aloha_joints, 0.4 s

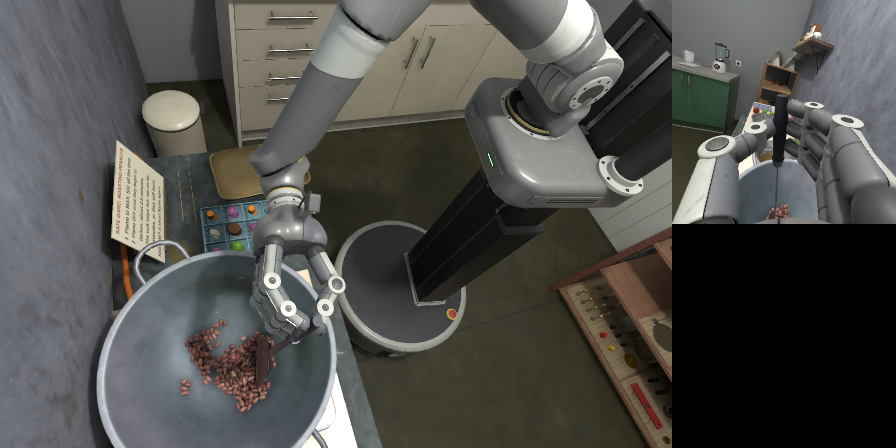R joints -7 54 5 103 -54 -102 130, 556 379 440, -7 100 1, 97 7 24, 9, tips 0 -22 175, 30 11 177, 0 11 178, -30 10 177. Torso joints 955. Base. Camera 615 505 950, -21 -47 -86, -98 11 18
[-0.130, 0.950, 0.080, 1.797, -0.939, -1.784, 2.275, 0.06, 0.000, -0.022, 0.175, 0.030, 0.011, 0.177, 0.000, 0.011, 0.178, -0.030, 0.010, 0.177, 0.955, 0.000, 0.000, 0.000]

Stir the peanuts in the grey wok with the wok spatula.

[-0.144, 0.986, 0.044, 1.696, -0.956, -1.770, 2.188, 0.00, 0.000, 0.006, 0.163, 0.030, -0.004, 0.171, 0.000, -0.008, 0.168, -0.030, -0.004, 0.171, 0.955, 0.000, 0.000, 0.000]
